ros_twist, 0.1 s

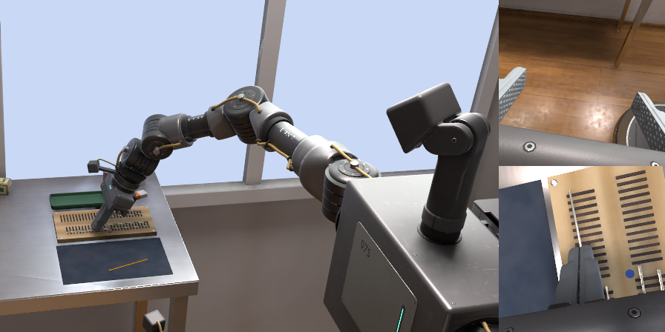R 454 -768 849, 48 0 -88, 2 -100 1, 0. L 509 2 1081, 10 -73 -68, -99 2 -17, 110. Camera 727 911 1993, -31 -82 -49, -95 30 11

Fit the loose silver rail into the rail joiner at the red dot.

right_twist: {linear: {x: -0.010, y: -0.005, z: 0.000}, angular: {x: 0.00, y: 0.01, z: -0.05}}
right_gripper: {position: 0.000}
left_twist: {linear: {x: 0.000, y: 0.000, z: 0.000}, angular: {x: 0.00, y: 0.00, z: 0.00}}
left_gripper: {position: 0.110}
